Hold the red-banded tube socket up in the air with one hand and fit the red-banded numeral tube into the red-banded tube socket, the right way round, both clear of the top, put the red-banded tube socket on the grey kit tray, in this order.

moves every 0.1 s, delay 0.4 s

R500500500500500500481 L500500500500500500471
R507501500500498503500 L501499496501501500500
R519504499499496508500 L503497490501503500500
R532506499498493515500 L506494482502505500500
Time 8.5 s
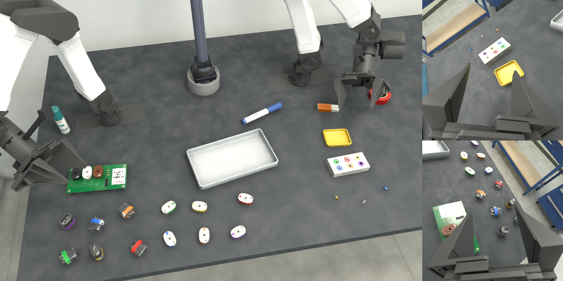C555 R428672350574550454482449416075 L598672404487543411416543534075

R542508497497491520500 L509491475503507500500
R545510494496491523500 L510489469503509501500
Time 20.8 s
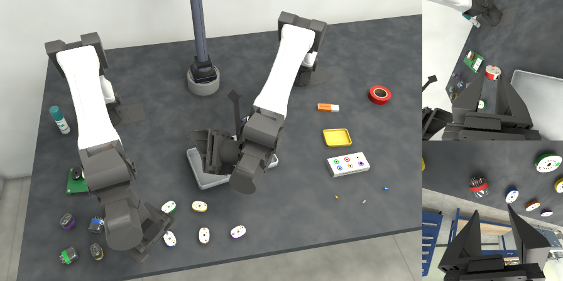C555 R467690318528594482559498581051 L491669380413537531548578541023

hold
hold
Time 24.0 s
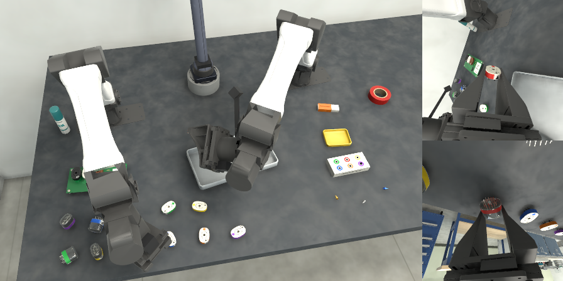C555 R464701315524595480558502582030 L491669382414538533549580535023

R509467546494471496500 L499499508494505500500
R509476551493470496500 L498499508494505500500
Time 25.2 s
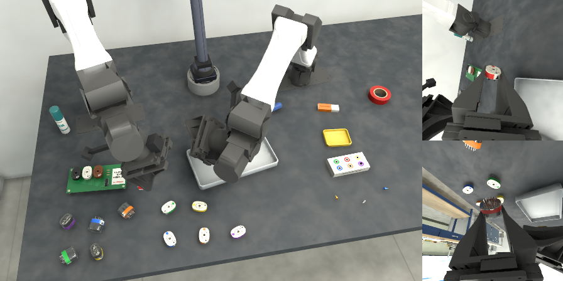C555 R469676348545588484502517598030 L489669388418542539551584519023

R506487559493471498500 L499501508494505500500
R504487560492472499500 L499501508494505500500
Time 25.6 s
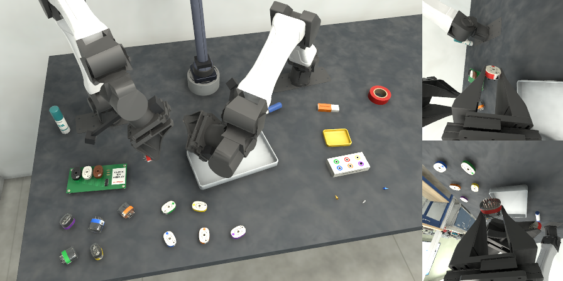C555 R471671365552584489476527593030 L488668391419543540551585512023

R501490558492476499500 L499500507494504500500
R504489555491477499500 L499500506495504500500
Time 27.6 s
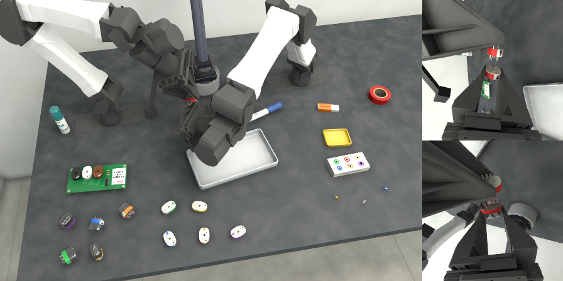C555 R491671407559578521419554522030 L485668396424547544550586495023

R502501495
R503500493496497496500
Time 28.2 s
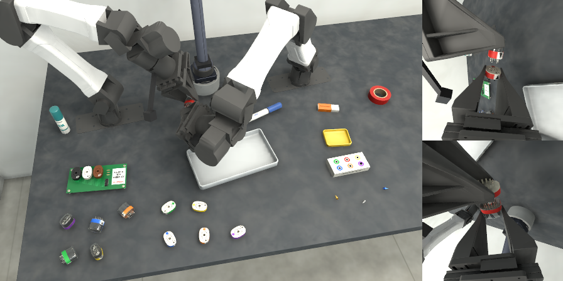C555 R490672406561577520420558518030 L485668396424547544550586495023

R503498499499499498500
hold
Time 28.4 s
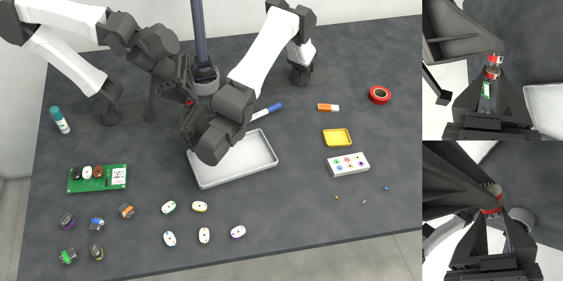C555 R491672405561577519421559518030 L485668396424547544550586495023

hold
R502499499
R501499498499500498500
R500499496
R500499496499501499500
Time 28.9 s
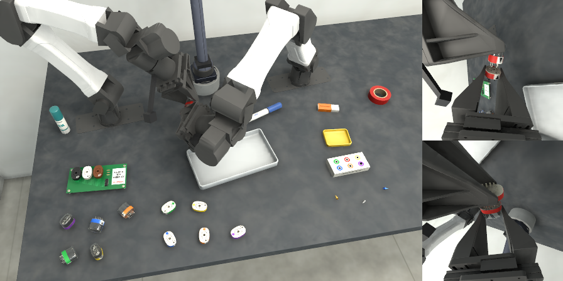C555 R491672405562576519421559517030 L485668396424547544550586494023

R501499495
R502499495499501499500
R501500493498502500500 L501499503500501499500
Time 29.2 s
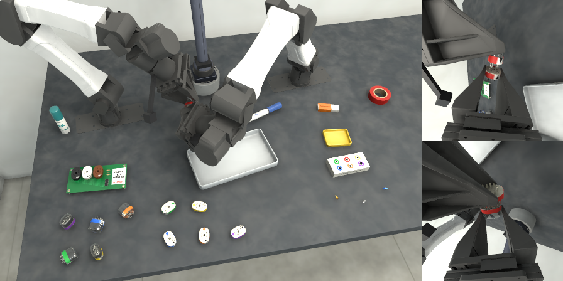C555 R491672405562576518421559518030 L485668396424547544550586494023

R501499491496502500500 L502499506502501499500
R500499491 L502498507
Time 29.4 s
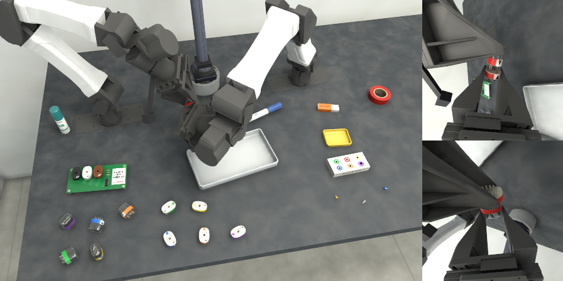C555 R490672404562576517422560518030 L485668396424547544550586494023

R500499491496502500500 L502498506503501499500
hold
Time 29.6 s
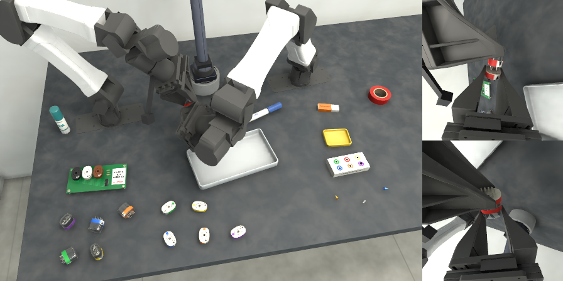C555 R490672403562577517422559519030 L485668396424547544550586494023

hold
R499498486492504500500 L504496511506501498500
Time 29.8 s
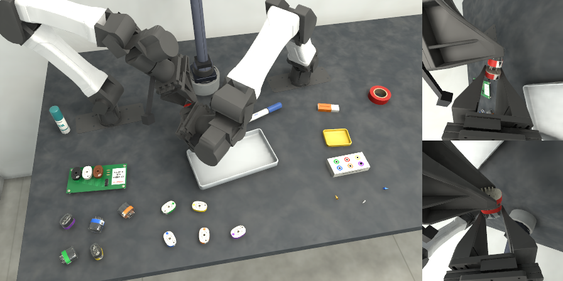C555 R490673403562577517422559520030 L485669396424547544550586494023

R497498479489507501500 L506494516510501496500
R494497471486510502500 L508491522514501495500
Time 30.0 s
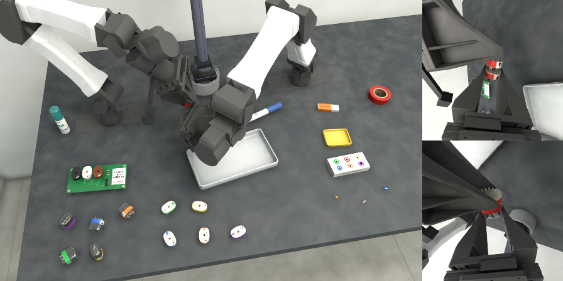C555 R490673403562577517422559520030 L485669397424547544550586494023

R491497463483513504500 L509489526517502493500
R488497455480515505500 L510486529519502492500
R485496449477517506500 L511484533522502491500
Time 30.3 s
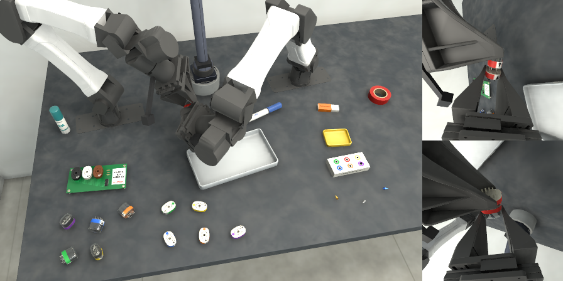C555 R490673403562577517422559520030 L485669396424547544550586494023

R483496444475518507500 L512481536524502490500
R481495441473519508500 L512479538527502489500
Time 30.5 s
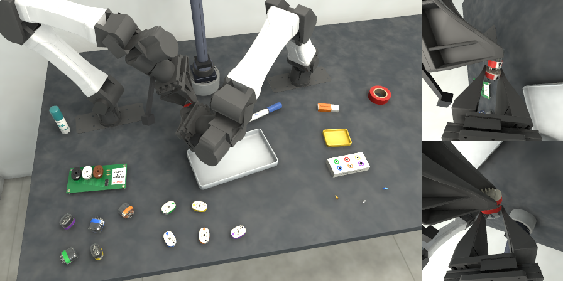C555 R490673403562577517422559520030 L485669397424547545550586495023

R481495440472520508500 L513477539527502489500
R481494440 L513477540528502488500
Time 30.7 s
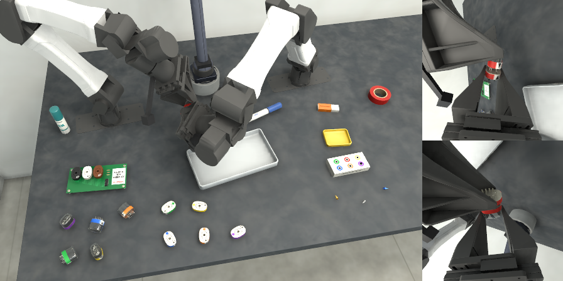C555 R490673402562576516422559520030 L486669397424547545550586495023

R482494442472520508500 L513477540
R482494444473519508500 L512478538527501489500
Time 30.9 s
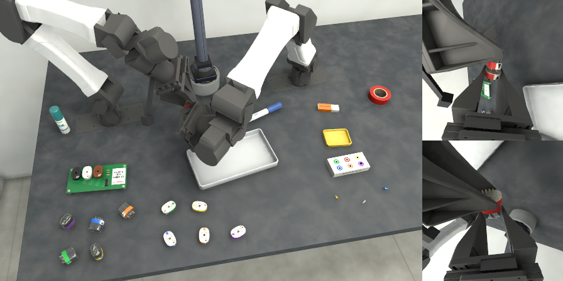C555 R490673402562576516422559521030 L485669398424547545551586495023

R486496453477517507500 L511481533523501491500
R490497463481513505500 L510485526518501493500
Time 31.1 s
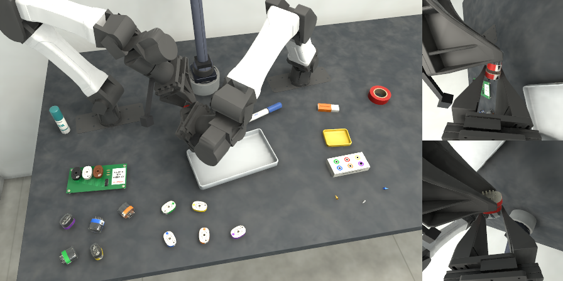C555 R490673401562577515422559521030 L485669398425547546551586495023

R494498472485509503500 L509489519513501495500
R498499480490506502500 L507492512508501497500
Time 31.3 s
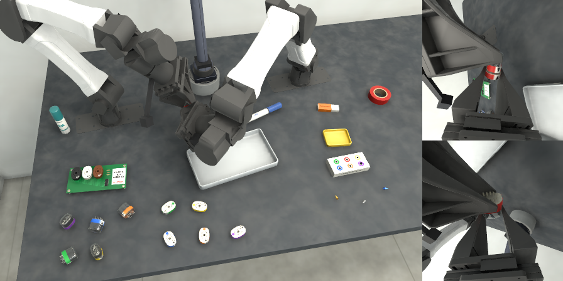C555 R489673400562577515422559521030 L485669398425547546551586495023

R500499489494503500500 L504495505504500499500
R503498497498500499500 L502498499499500500500
R504498507502497498500 L499500493495500502500
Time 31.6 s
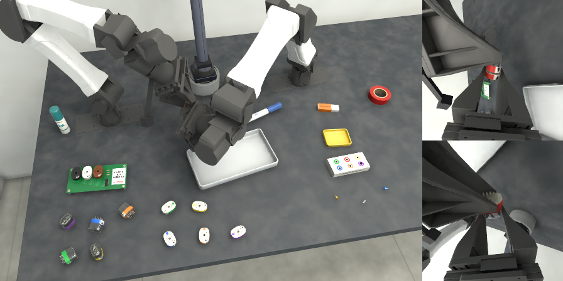C555 R489673401562577516422559520030 L485668398424547545551586495023

R505498514505494497500 L497502487491500503500
R505498515 L496503487491500503500
R504498512 L496503490
R502499506502498498500 L497501496496500502500
R501499499500500499500 L498499501500500501500
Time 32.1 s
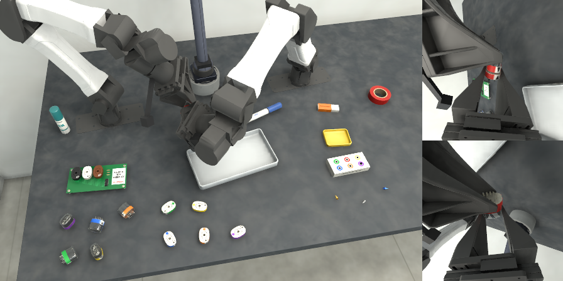C555 R490673402562577517422559520030 L486668397424547545551586495023

R501499498499501499500 L498499502
L499499501
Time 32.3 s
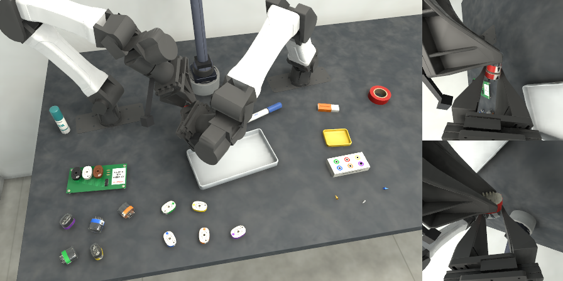C555 R490672402562576518422559519030 L486668396424548543551586493023

L500499500500500500500
hold
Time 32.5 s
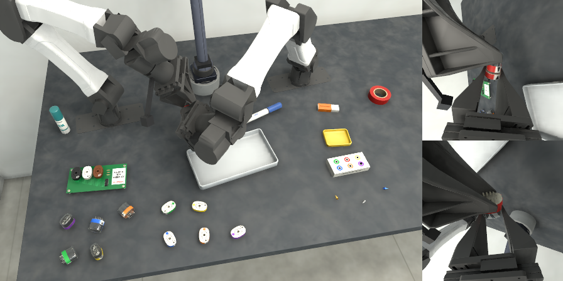C555 R490672403562576518422559519030 L486668396424548543551586493023

hold
R502498498499500499520
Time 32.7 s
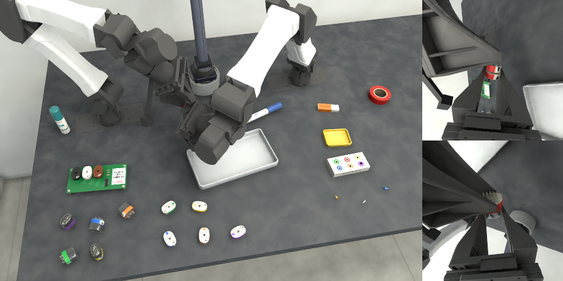C555 R490673402562576518422559519030 L485668396424548544550586493023

hold
hold
